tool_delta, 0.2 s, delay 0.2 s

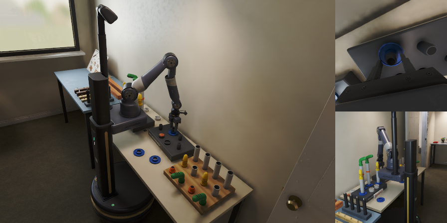R 127 975 1456, 0 100 0, 51 0 -86, 53. Base. Camera 1085, 4 49 87, 100 -8 0

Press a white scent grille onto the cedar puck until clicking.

R501448449500500500500
